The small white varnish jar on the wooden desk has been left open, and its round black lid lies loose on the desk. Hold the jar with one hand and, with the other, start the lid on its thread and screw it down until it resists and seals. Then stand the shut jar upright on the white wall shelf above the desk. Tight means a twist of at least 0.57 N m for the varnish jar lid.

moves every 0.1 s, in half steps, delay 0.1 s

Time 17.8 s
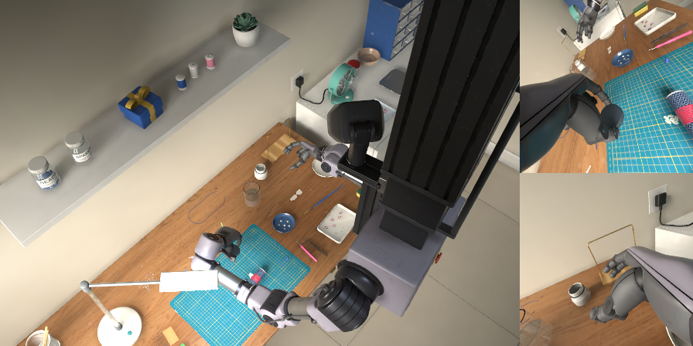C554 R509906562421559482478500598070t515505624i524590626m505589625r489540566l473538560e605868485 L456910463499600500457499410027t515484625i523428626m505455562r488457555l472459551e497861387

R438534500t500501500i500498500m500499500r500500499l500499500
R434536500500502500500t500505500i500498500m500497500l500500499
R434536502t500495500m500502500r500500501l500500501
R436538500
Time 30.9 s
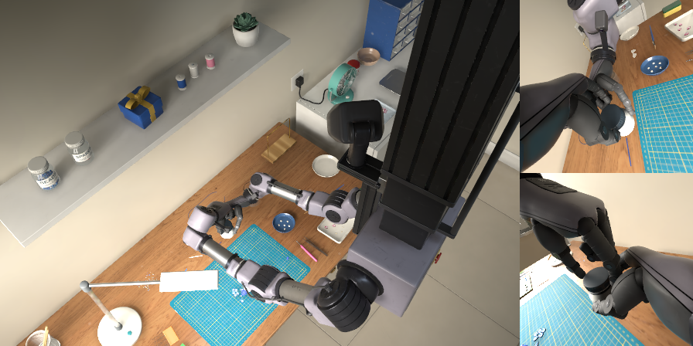C554 R447905483472558424406501534047t515514624i523576626m505576625r488543556l472540551e549855470 L447896482501600500476500403035t515488625i524419626m505457574r489460566l473463559e490849401

R482500507502516500500 L482504507500472502500
hold
hold
L500500500
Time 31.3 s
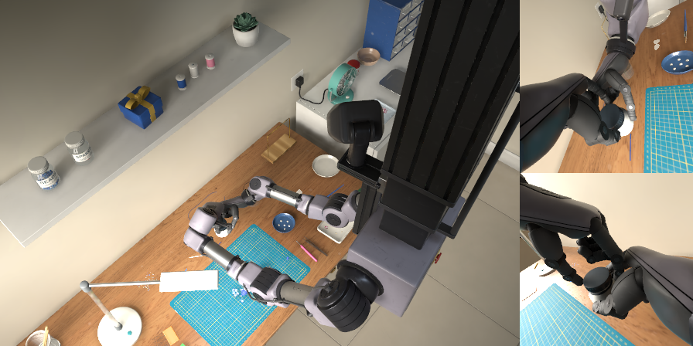C554 R445905484467559426409500541047t515514624i523576626m505576625r488543556l472540551e549855468 L444897483500600500488500401035t515488625i524419626m505457574r489460566l473463559e491850400

L498500500500498500500i500502500
R498500502500502502500 L496500502500496500500t500497500i499505500
R496500504500504500500 L494500502500492500500t500496500
R498500502500504500500 Lt500496500i499506500
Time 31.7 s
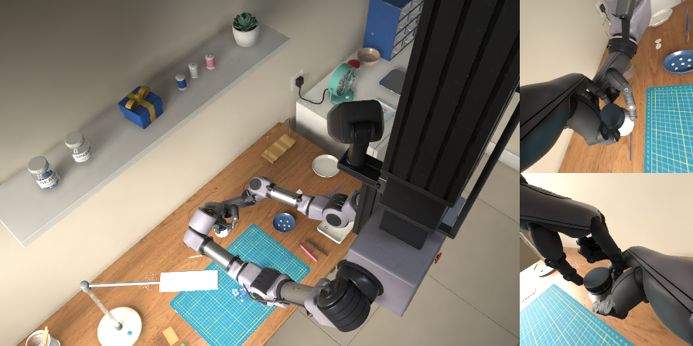C554 R445905484466559427409500542047t515514624i523576626m505576625r488543556l472540551e549855468 L444897484500600500491500400031t515486625i523423626m505457574r489460566l473463559e491850400

Lt500496500i499507500
Lt500496500i500502500
R500500500500498500500 L502500500500502500500t500492499i499510498
R508498499500492500500 L510500497500516500500t502475494i498526491m500500498r500500498l500499498
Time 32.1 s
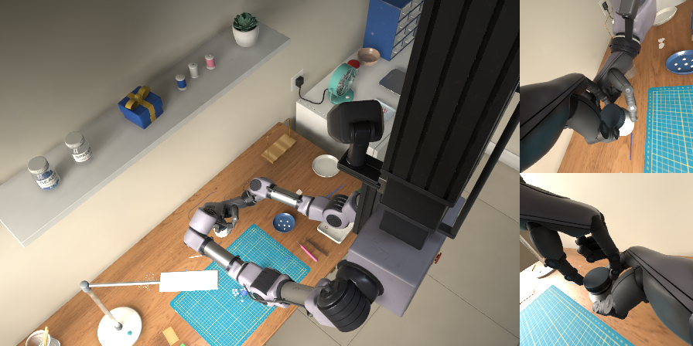C554 R444905484466559427409500543047t515514624i523576626m505576625r488543556l472540551e549855468 L444897483500600500492500400027t515484625i523426626m505457574r489460566l473463559e491850400

R518498495500484500500 L522500493500532500500t504460486i497540482m500500497r500500497l500500497
R529500492500478500500 L531500492500544500500t505457483i496542479m500500497r500500497
R533500490500472500500 L537500490500554500500t506456483i496544478m500500497r500500497l500500498
R535500488500468500500 L539500488500558500500t508457483m500500497r500500497l500500498
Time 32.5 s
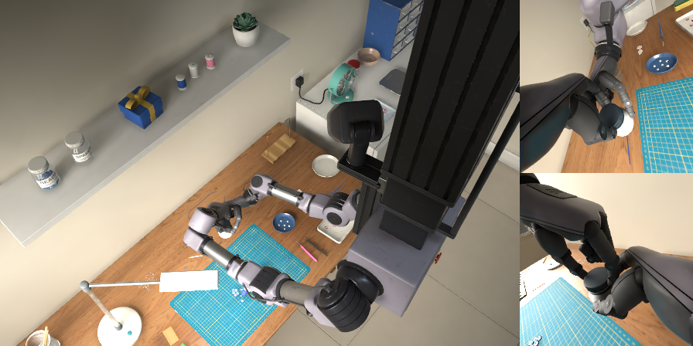C554 R450905482477559423404500529047t516514624i523576626m505576625r488543556l472540551e550855471 L450897482500600500463500407023t511480624i523428626m505457570r489460562l473462556e490849401

R539500486498466500500 L543498487500564500500m500500497r500500497l500500498
R541500485498466500500 L545498487500566500500t510458484m500500497r500499497l500500498
R539500484500466500500 L545498487500566498500
R537500484500468500500 L543500487498562498500t510458484m500500497r500499497l500499498
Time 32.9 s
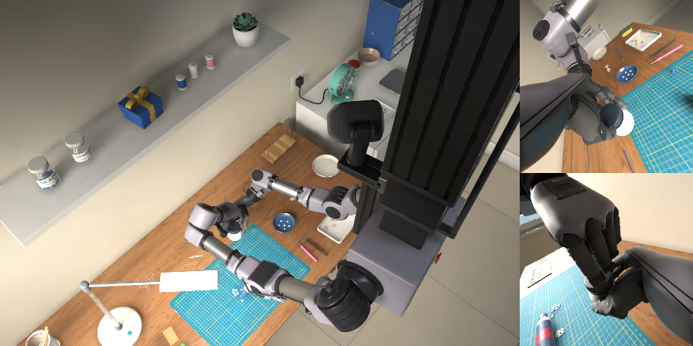C554 R459905479496559419400500505047t516514624i523576626m505576625r488543556l472540551e549853476 L459897479500600501425500434023t511480624i523427626m505457567r488459558l473462554e489845405

R533498486500470500500 L539498488498556500500
R529500488500474498500 L535498490500550500500
R523500489500478498500 L527498492500540500500t510458483m500499498r500499499l500499499
R512500493 L516498495498524500500
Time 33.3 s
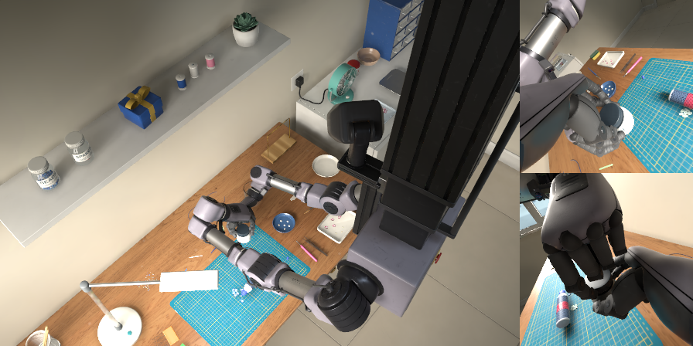C554 R466905476511559420401500486047t515514624i523576626m505576625r488543556l472540551e547850478 L466897476500600501406500465024t513480624i523427626m505456564r488458556l473461552e489842409

hold
hold
hold
R500500500500498500500 L500498502500502500500t505467490i497535486m500499500l500499499
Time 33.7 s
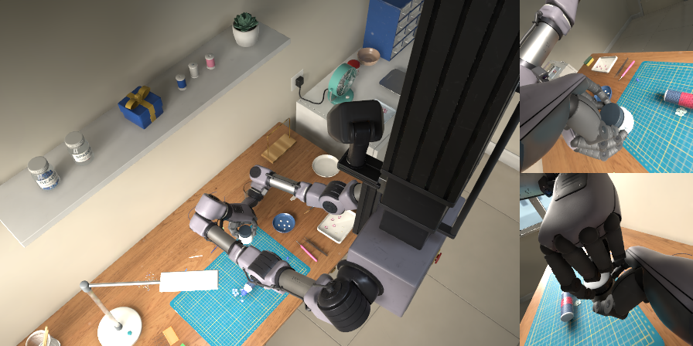C554 R467905476512559420401500484047t515514624i523576626m505576625r488543556l472540551e547850478 L467897476500600500405500469024t515481624i523427626m505456563r488458556l472461552e489842410

R502500498 L502500500500504500500t502488498i499513497m500499500l500499500
R502500498500498498500 L502500500t500500499i500499500m500501500l500501500
L502500500t500500499m500501500l500501501
R500500500 Li500499500
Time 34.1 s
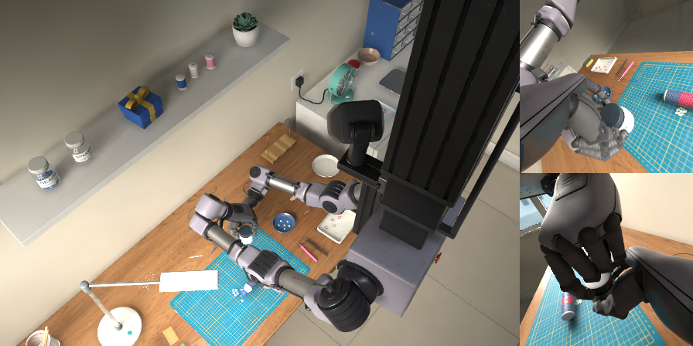C554 R467905476514558420401500483047t515514624i523576626m505576625r488543556l472540551e547850478 L468897476501600500404501470028t515483624i523425626m505456563r488458556l472461552e489841410

R498500502 L498498502500498502500t500500501
R488500505500510500500 L486496505500482500500t500502500i500498500
R475500510500520500500 L471494508500462500500t500506500i500494500m500500503r500501503l500501502
R467500512500528500500 L459496509500444500500t501506500i501493500m500500506r500501505l500501504
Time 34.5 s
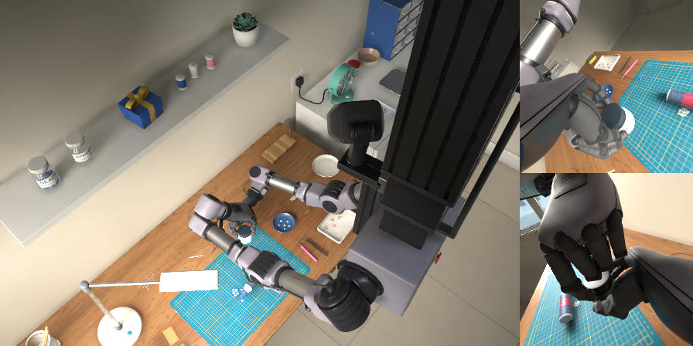C554 R464905477508558419401500490047t515514624i523576626m505576625r488543556l472540551e547851478 L465896477500600500409500458032t514486624i523423626m505456564r488458556l473461553e488842409

R461500516502534500500 L455498513500434500500t500503500i500496500m500501508r500501505l500501505
R457500517500538500500 L451500515500428500500t500499500i500499500m500500506r500501506l500501505
R453500519500540500500 L447500517500424502500i500501500m500500505r500501505
R455500517500540500500 L447502517502426502500
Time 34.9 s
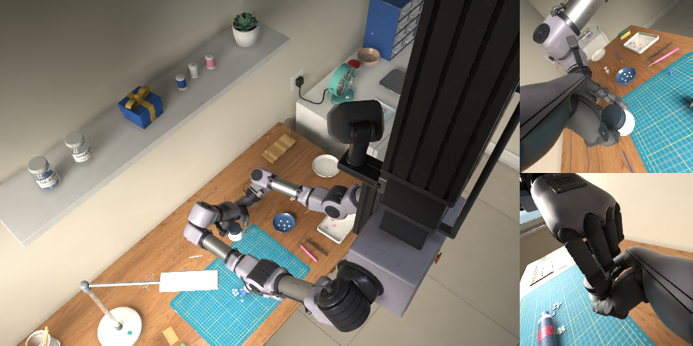C554 R454905480487558420401500516047t515514624i523576626m505576625r488543556l472540551e549854474 L454896480501600499442500419036t515488624i524419626m505457572r489460564l473463559e488846404

R459500517502538500500 L449504515502428502500m500500502r500500502l500500501
R465500512500532500500 L459506511502438500500
R469498510500526500500 L467506510502450500500
R482500507502516500500 L480504507500470502500
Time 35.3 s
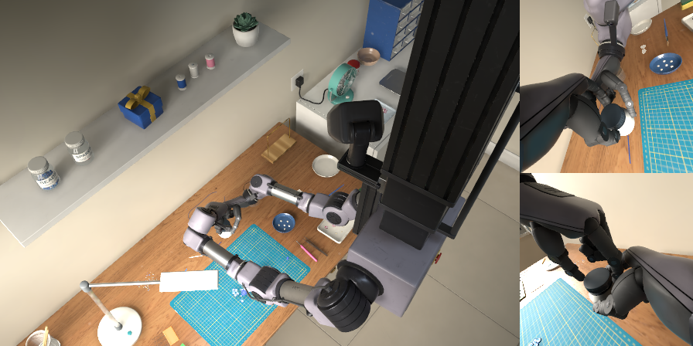C554 R446905484469558425408501539047t515514624i523576626m505576625r488543556l472540551e549855469 L445897483501600500484501401035t515488624i524419626m505457574r489460566l473463559e490850400

L492502501
hold
hold
R498500502500502502500 L498500502500496500500t500499500i500502500
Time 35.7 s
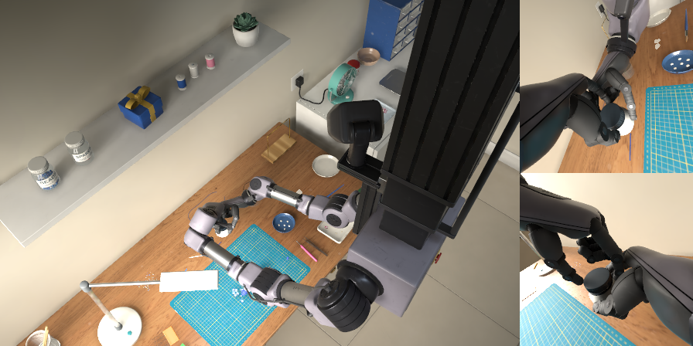C554 R445905484467559426409500541047t515514624i523576626m505576625r488543556l472540551e549855468 L444897483500600500489500401035t515488624i524419626m505457574r489460566l473463560e491850400

R494500502500504502500 L494500502500494500500t500496500i499505500
R496500502 L496500502500494500500
Lt500496500i499505500
Lt500496500i499505500
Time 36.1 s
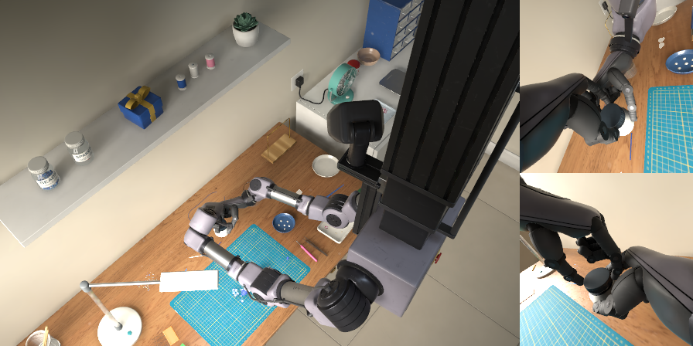C554 R444905484465559427410499543047t515514624i523576626m505576625r488543556l472540551e549855468 L443897484500600500493500400029t515484624i523424626m505457574r489460566l473463560e491850400

R502500500 L502500500500504500500i499506500
R510500497500492500500 L512500497500518500500t501492499i499509498
R518498493500484498500 L520500493500532500500t502475494i498524492m500500497r500500497l500500498
R522498493500480498500 L527500492500538500500t504460487i497538484
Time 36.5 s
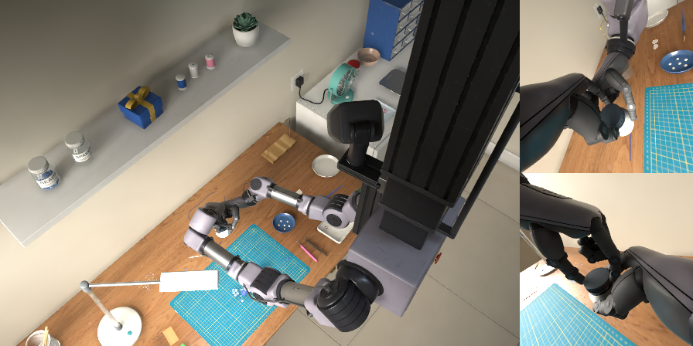C554 R446905483469559425407500538047t515514624i523576626m505576625r488543556l472540551e550856469 L446897483500600500481500402026t515483624i523427625m505457573r489460565l473463559e490850401

R524498494500478500500 L527500492500540500500t505457484i497540481m500500497r500500497l500500497
R525500492498478500500 L527500492500540500500t506456483i496542480m500500497r500500497
R525500492498480500500 L527500492500538500500t508457484m500500497l500500498
R520500493500482500500 L522500493500534500500m500500497r500500497l500500498
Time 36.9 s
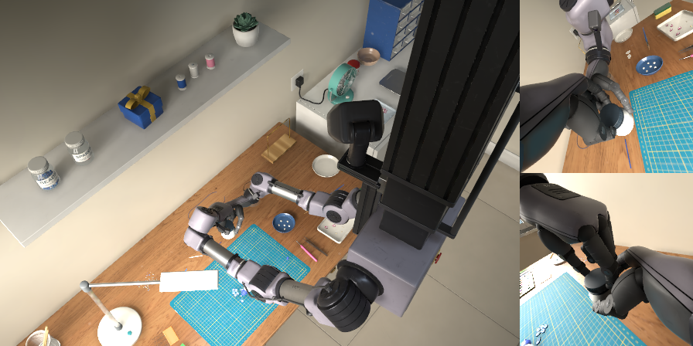C554 R452905481481559421403500524047t515514624i523576626m505576625r488543556l472540551e550855472 L452897481500600500454500411023t511480624i523427625m505456569r489460561l473463556e490848402

R518500493500484500500 L520500493500532498500m500500497r500499497l500500498
R514498493500486500500 L516498495500526498500
R514498495500486500500 L516500495498524500500t507457483i496543479m500500497r500499497l500499498
R512500495500488500500 L514500495498520500500
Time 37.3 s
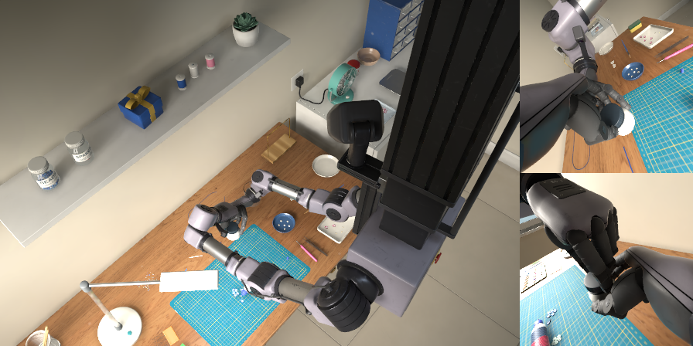C554 R456905480489559420401500514047t517514625i523576626m505575625r488543556l472540551e550854474 L456897480500600500437500422024t515481624i523427625m505456566r488459558l473462554e489846404

R508500497500490500500 L512500497500518500500
R504498498t501547484i499477494 Lm500499498r500499499l500499498
R502498500
R500498500500496500500
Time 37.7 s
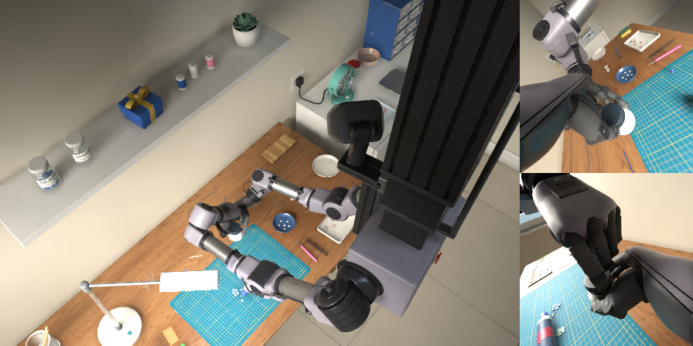C554 R457905479491559420401500511047t518513625i523575625m505574625r488543556l472540551e550854474 L457897480500600500432500426025t517482624i523427625m505456563r488458556l472461551e489846404

hold
Rt499547484m500478492
L502502500500504500500
R504500500500494500500 L506502498500510500500
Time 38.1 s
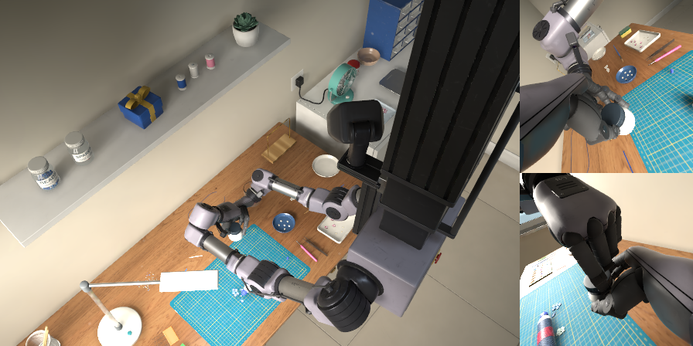C554 R457905479491559420401500510047t516513625i523575625m505575625r488543556l472540551e550854474 L457897480500600500432500426025t517482624i523427625m505455563r488457556l472461551e489846404

R506500498500492500500 L508500497500514500500t501456483i496543480l500499500
R508498499500490500500 L510500497500516498500
R508498497500490498500 L510500497500518500500
R508498497500490498500 L510500497500518500500
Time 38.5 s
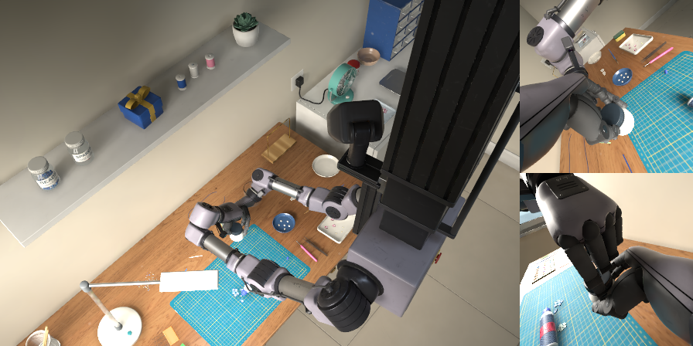C554 R459905479495559419400500506047t516513625i523575625m505575625r488543556l472540551e549854475 L459897479500600501426500433025t518481624i523427625m505455563r488457556l472460551e489845405

R508498497500488500500 L510500497498516500500
hold
L502498500500506500500
hold
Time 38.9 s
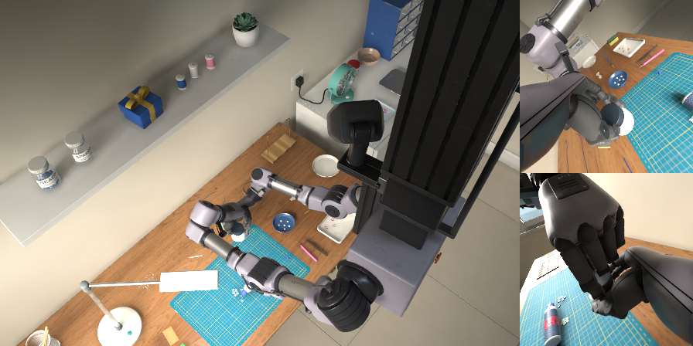C554 R460905479498559419400500503047t516513625i523575625m505575625r488543556l472540551e549853476 L460897479500600500422500437025t518481624i523428625m505455563r488457556l472460551e489845406

R502500498500494500500 Lt499457483i496542480
Rt500547484i499479495
R502498498500494500500 L500500500
hold
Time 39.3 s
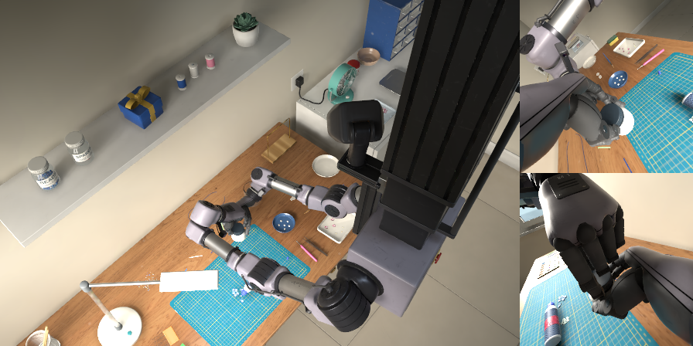C554 R460905479498559419400500502047t516514625i523575625m505575625r488543556l472540551e549853476 L460897479500600500422500437024t518481624i523427625m505455563r488457556l472460551e489845406

L500500500500506500500
R504500498500492500500 L504500498500512500500
R506498498500488500500 L508500499500516500500t498457483
R506498498
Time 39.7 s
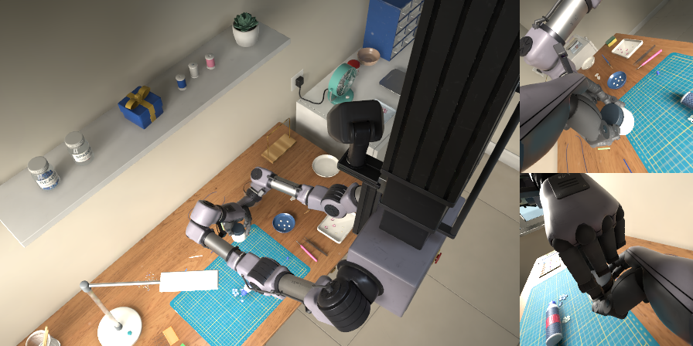C554 R461906478501559419400500500046t516513625i523575625m505575625r488543556l472540551e548852477 L461897478500600500420500440024t518481624i523427625m505455563r488457556l472460551e489844406

hold
L500500498500506498500
hold
Lt497457483i496542480
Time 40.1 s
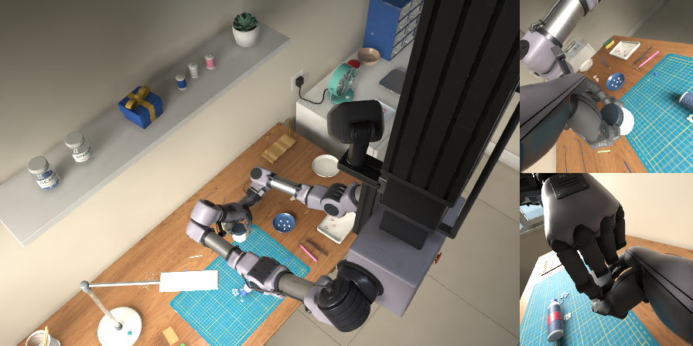C554 R461905478501559419400501499046t516514625i523575625m505575625r488543556l472540551e548852477 L461897478500600500419500441024t518481624i523427625m505455563r488457556l472460551e488844407

hold
hold
Rt497540488i500482496m500481494 Lt497477494i498523493
Rt496534491i500485497m500484495 Lt501500500i500501500
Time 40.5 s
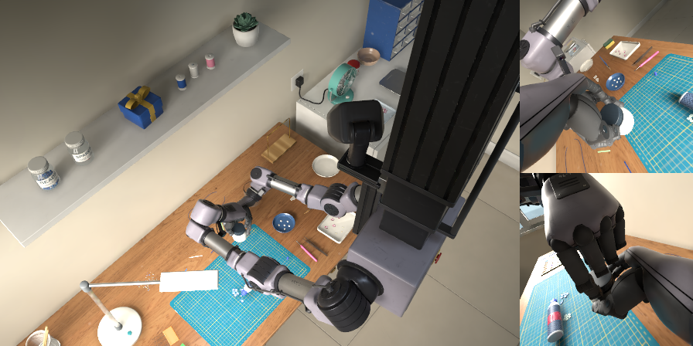C554 R461905478501559419400501499047t516513625i523575625m505575625r488543556l472540551e548852477 L461897478500600500419500441025t518481624i523427625m505455563r488457556l472460551e488844407

Rt496530493i500487498m500486496 Li500499500
Rt497527494i500489498m500487496 Lt498500500
Rt501524495i501489498m500486496 Lt498500500i500501500
Rt503522496i501490498m500486496 L500498500t499501500i500501500
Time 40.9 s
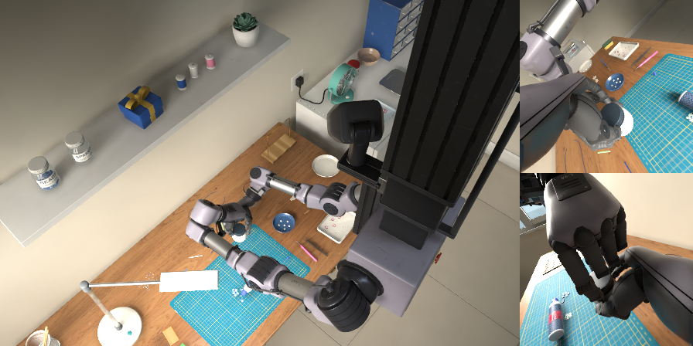C554 R461905478502559419400500497048t510514624i523576626m505577625r488543556l472540551e547851477 L461897478500600500418500443028t518483624i523424626m505455563r488457556l472460551e488843407

Rt504521497i501490499 Lt499505500i500497500m500500501
Rt504521497i501490499m500487497 Lt498509500i501493500m500501505r500502505l500501504
Rt504521497i501491499 Lt498506500i501491499m500500506r500501505
R500500500500502502500t504521497i501491498 Lt498502500i501496500m500500506r500500506l500501505
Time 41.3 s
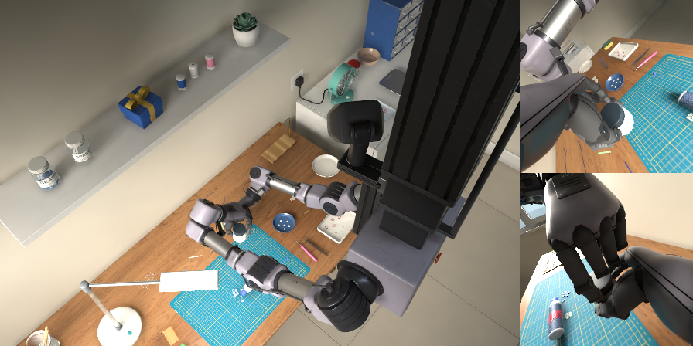C554 R461905478503559419400500497048t511513624i523576626m505577625r488543556l472540551e547851477 L461897478500600500418500443038t517490624i524417626m505456567r488459560l473461554e488843407

Rt504520497i501492498m499488497 Lt498499500i500501500m500500506r500501505l500501504
R500500500500502500500i501492498 Lm500501505r500501504l500501504
Ri501492499m499489497 L500494500500496500500r500501503
Ri500492499m499489497 L500484500500488500500t500499500
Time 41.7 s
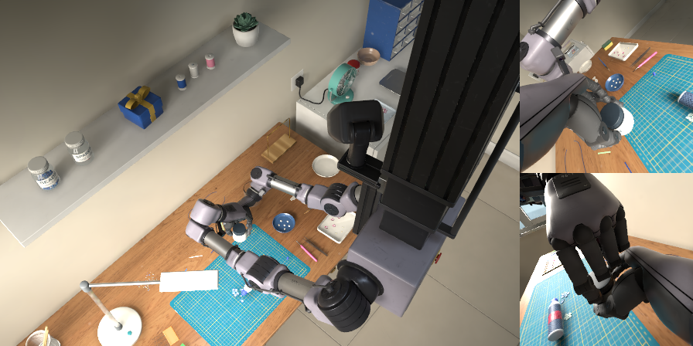C554 R461905478501559419400500498048t513513624i523576625m505576625r488543556l472540551e548852477 L461897478501600500418500442037t515489624i524418626m505457573r489460565l473462559e488844407

Ri500491499m499489497 L500474500500484500500m500500501
Ri500491499m499489497 L502466500500482500500
L506460494498488496500
L519460483497496488500
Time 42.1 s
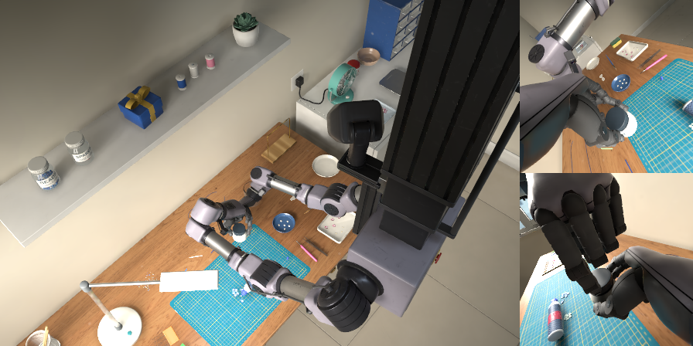C554 R461905478501559419400500498048t513513624i523576626m505576625r488543556l472540551e548852477 L462890478501600500425501434036t515489624i524418626m505457574r489460566l473462559e491847405

R497486508500502500500 L524476467495500482500
R495462520502506502500 L523502449493500478500
R494438532504506504500t503520497i500491498m499489497 L514524439493498478500
R496420538504506504500i500491498m499489497 L500538436495494484500
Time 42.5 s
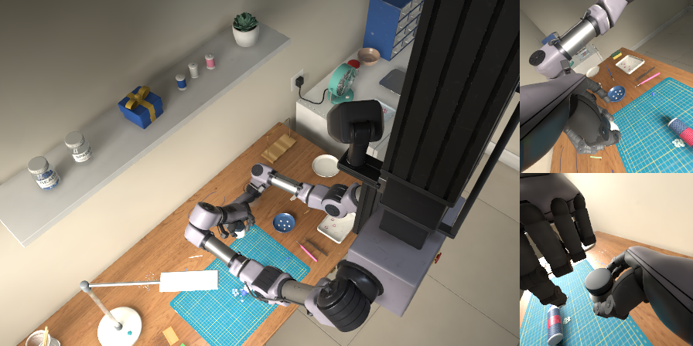C554 R460898482498560420400498501048t514513624i523576626m505576625r488543556l472540551e550854476 L467889468516599496427509433036t515489624i524418626m505457574r489460566l473462559e492852399

R495400542506508504500i500491498m499489497 L488546437497490490500
R499388540508508507500i500492499m499489497 L480548441496486494500
R504380536510506507500 L476550444498484498500
R506376530510508507500 L469548448498484502500
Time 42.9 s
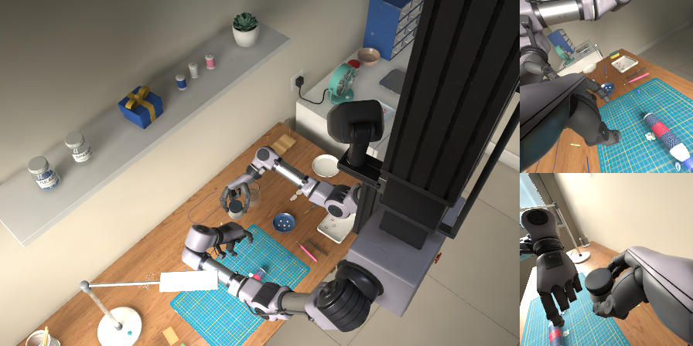C554 R460875491491565424400494507048t514513624i523576625m505576625r488543556l472540551e552855477 L464899455521598496434512426036t515489624i524418626m505457574r489460566l473462559e491857388

R508374527510508507500 L465546454500482506500
R513376521510510507500 L462540461499482510500
R517374517512512507500 L462536469499482512500
R521372513512512507500 L457532477499482514500
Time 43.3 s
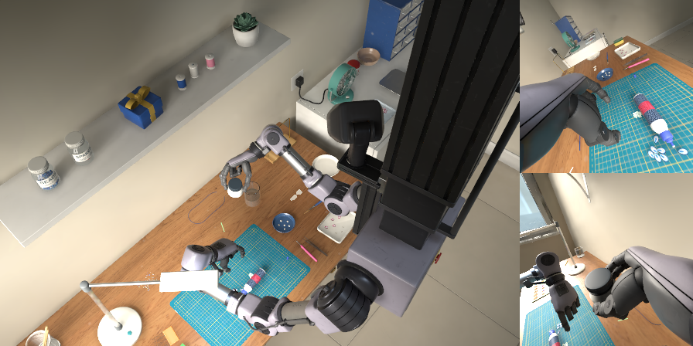C554 R462848496481570431402488514048t515513624i523576625m505576625r488543556l472540551e551853479 L456907447516599498444507418036t515489624i524418626m505457574r489460566l473462559e491859379

R523374510509514509500 L459526485499482516500
R525374510509518509500 L460520495501484518500
R528374508509520509500 L466514504501486516500
R528376508507522509500 L469508512501488514500
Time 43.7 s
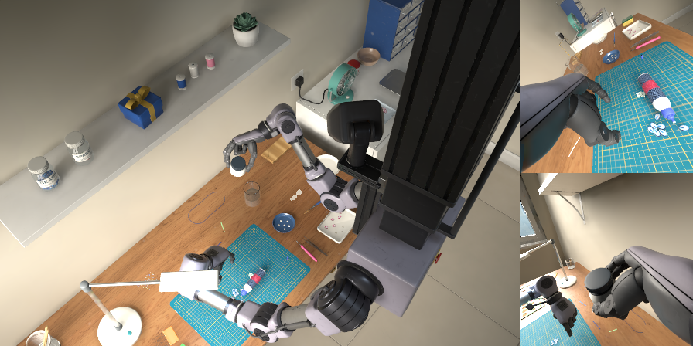C554 R467822498468574440406480526048t515513624i523576625m505576625r488543556l472540551e547849481 L447912445505600499453502412036t515489624i524418626m505457574r489460566l473462559e490859376

R528376508503524510500 L477502513501492510500
R529376510501528510500 L491500507502496506500
R531376514499532512500
R531376516495534512500 L500500500
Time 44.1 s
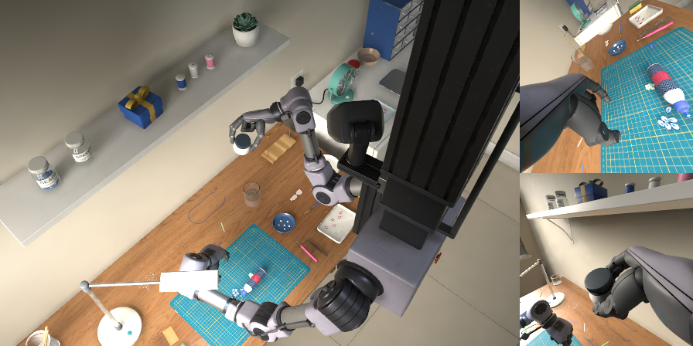C554 R473795501451571450415473545048t515513624i523576625m505576625r488543556l472540551e539840483 L444913447500600500457500410036t515489624i524418626m505457574r489460566l473462559e490860377

R527378520489538513500
R522380527485540513500
R518382535481544513500
R511386547475550512500t503520498i500491499m499489498
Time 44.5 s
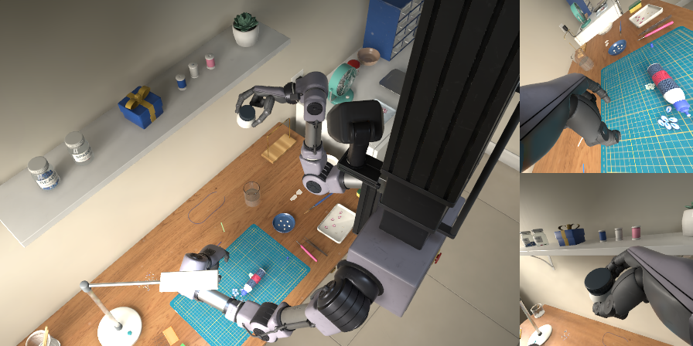C554 R478769507431561461435472570048t515513624i523576625m505576625r488543556l472540551e531826486 L444913447500600500457500410036t515489624i524418626m505457574r489460566l473462559e490859377

R500392560471556510500
R489408573470558506500
R478428587470562500500
R470456594474562494500
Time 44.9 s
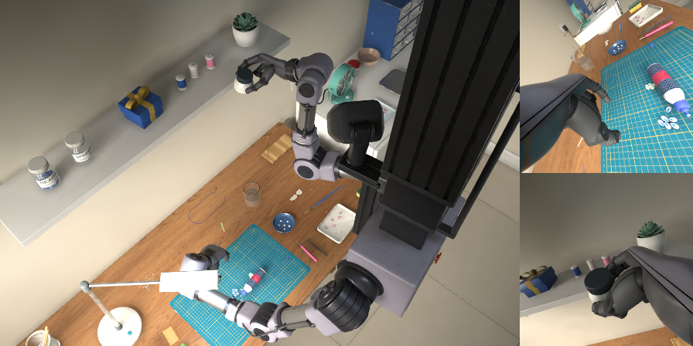C554 R476749523416551481471488595048t516513625i523576626m505576625r488543556l472540551e524807487 L444913447500600500457500410036t515489624i524418626m505457574r489460566l473462559e490859377

R464484592481558491500
R462508586489550489500
R463524570493536490500t500520497i500491499m499490497
R467532550497524490500
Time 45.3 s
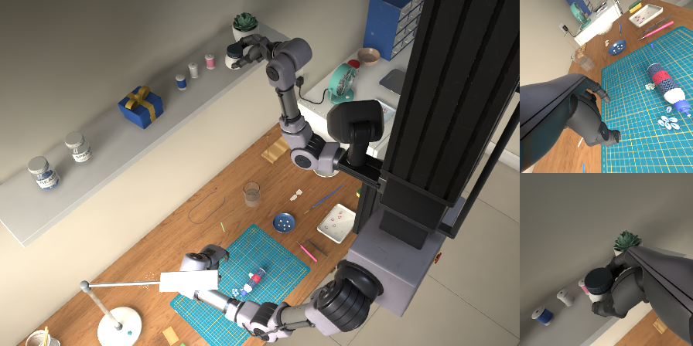C554 R469749541417556504505500600048t516513625i523576626m505576625r488543556l472540551e523798488 L444913447500600500457500410036t515489624i524418626m505457574r489460566l473462559e490859377

R474530532501514492500i500491499m499489497
R485518515500506496500i500491498m499489497
R496506504500502500500
Ri500491499m499489497
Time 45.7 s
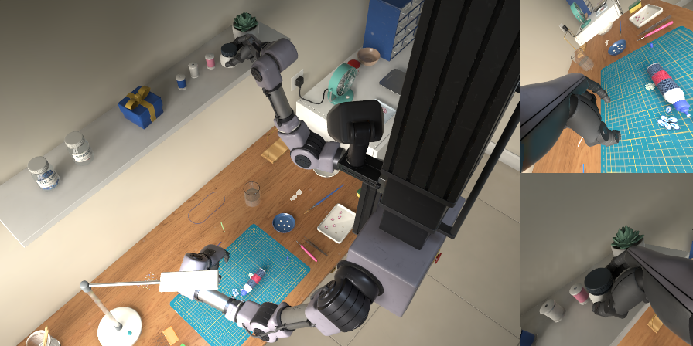C554 R465753546420559509512500599048t515513625i523576625m505576625r488543556l472540551e523798488 L444913447500600500457500410036t515489624i524418626m505457574r489460566l473462559e490859377

Ri500491499m499489497
hold
hold
R500504500
R500510500
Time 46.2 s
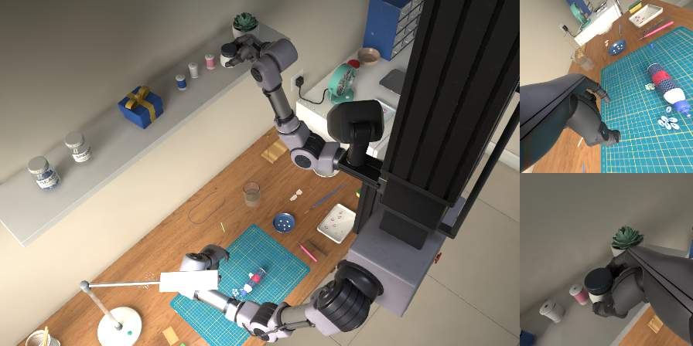C554 R465753546420559510512500599048t515513625i523576626m505576625r488543556l472540551e523798487 L444913447500600500457500410036t515489624i524418626m505457574r489460566l473462559e490859377

R500512500
R500510500i500491499m499489497
R500510500i500491499m499489497
R500510500i500491499m499489497
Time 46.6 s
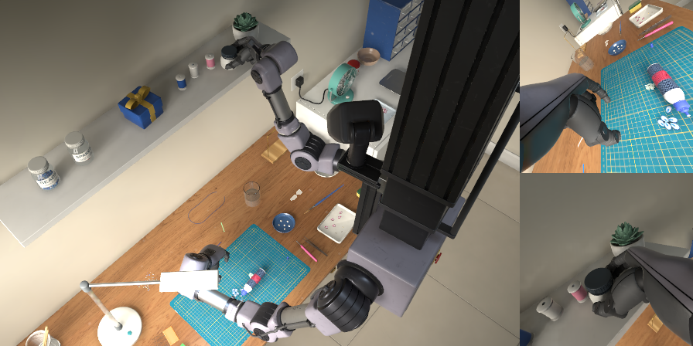C554 R465755546420559510512500599048t515513625i523576626m505576625r488543556l472540551e523801487 L444913447500600500457500410036t515489624i524418626m505457574r489460566l473462559e490859377

R500510500i500491498m499489497
R500500500i500491498m499489497
Ri501491498m499489497
Ri501491499m499489497
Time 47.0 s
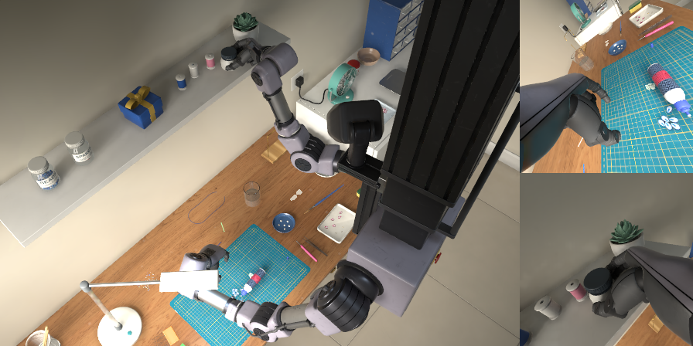C554 R465756546420559510512500599048t515513625i523576625m505576625r488543556l472540551e523801487 L444913447500600500457500410036t515489624i524418626m505457574r489460566l473462559e490859377

R500500502i501491499m499489497
Ri501491499m499489497
Ri501491499m499489497
Rt501517498i500492499m499491498
Rt500507499i500497499m500496499
Rt500499500i500501500m500500501
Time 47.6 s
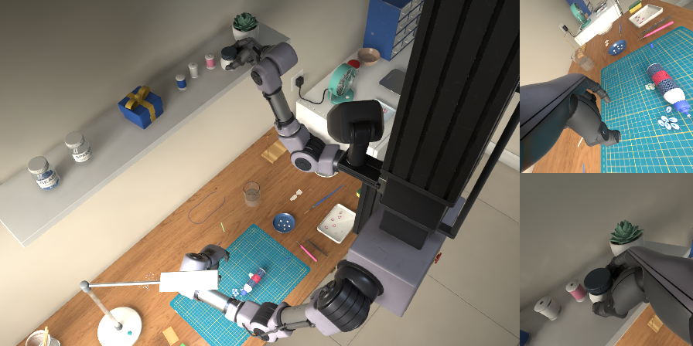C554 R465756546420559510512500599048t515513625i523576626m505576625r488543556l472540551e523801487 L444913447500600500457500410036t515489624i524418626m505457574r489460566l473462559e490859377

Rm500501500
Ri500501500
Rt501500500i500501500m500501499
Rt500499500i500502500m500502500
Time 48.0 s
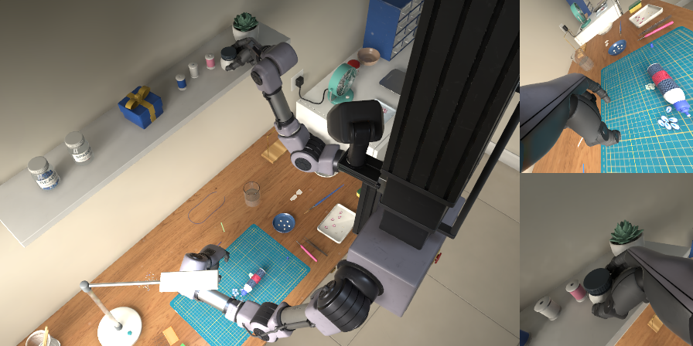C554 R465756546420559510512500599052t515511625i523578626m505578625r488543556l472540551e523801487 L444913447500600500457500410036t515489624i524418626m505457574r489460566l473462559e490859377

Rt500495500i501507500m500507500r500499502l500499502
Rt500493500i501509500m500509500r500498506l500499504
Rt500494500i501509500m500509500r500497507l501498505
Rt500498500r500498506l500499505
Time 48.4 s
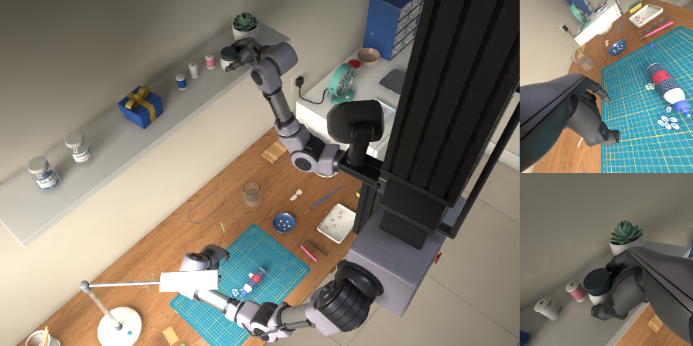C554 R465756546420559510512500599066t515505625i524586626m505586625r488541560l473539554e523801487 L444913447500600500457500410036t515489624i524418626m505457574r489460566l473462559e490859377

Rr500499504l500499504
hold
R510496499l500500502
R524492498r500500501
